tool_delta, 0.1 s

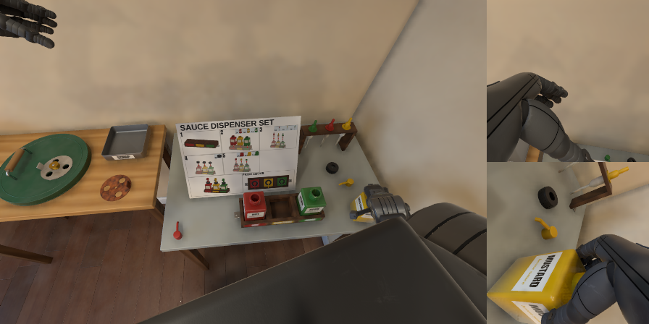R 435 673 285, 40 92 -5, 12 0 99, 70, tips 12 0 104, 18 87 105, 4 78 106, -10 81 102, -24 82 89. L -308 156 358, 73 58 35, 44 -2 -90, 81, tips 13 10 103, 18 -89 104, 3 -89 105, -11 -90 102, -24 -88 86. Base. Head -20 56. Camera 767, 0 83 56, 100 0 0

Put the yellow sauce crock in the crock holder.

R493500485500500500485t502535497i500483503m500496500r500496500 L500500501500500500500 B500500500
